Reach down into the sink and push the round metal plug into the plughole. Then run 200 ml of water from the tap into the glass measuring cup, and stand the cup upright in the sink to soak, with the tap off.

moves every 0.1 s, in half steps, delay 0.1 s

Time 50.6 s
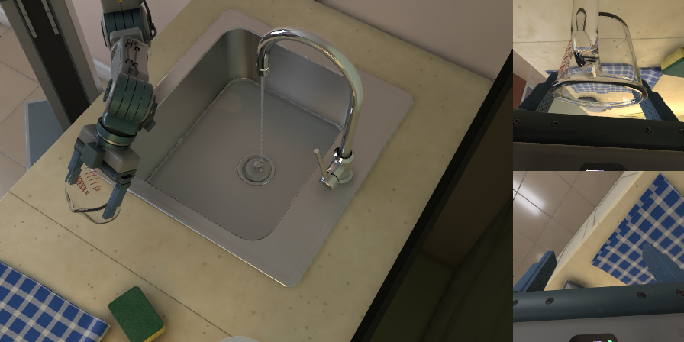C560 R338746346500600500598500520110e321725428 L424752383456577453573500432095e432752488

hold
hold
hold
hold
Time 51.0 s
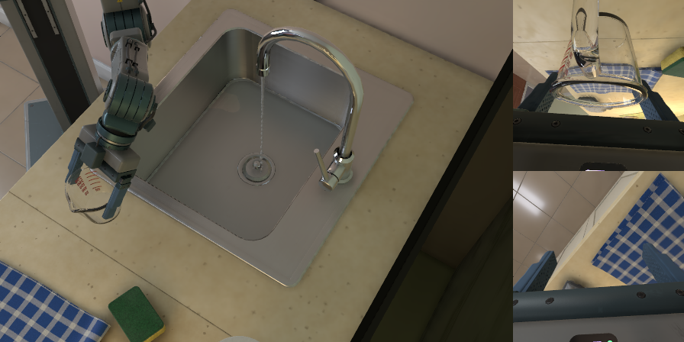C560 R338746346500600500598500520110e321725428 L424752383456577453573500432095e432752488

hold
hold
hold
hold
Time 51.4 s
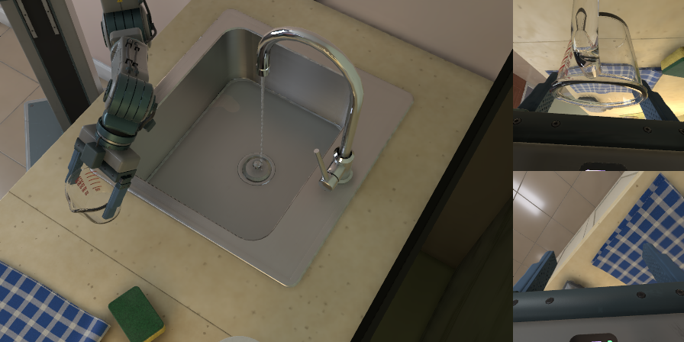C560 R338746346500600500598500520110e321725428 L424752383456577453573500432095e432752488

hold
hold
hold
hold
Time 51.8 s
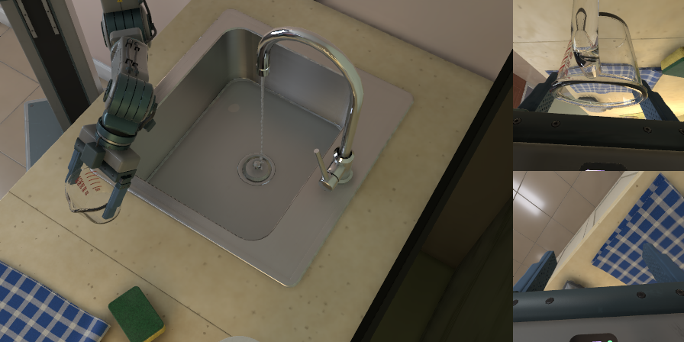C560 R338746346500600500598500520110e321725428 L424752383456577453573500432095e432752488

hold
hold
hold
hold
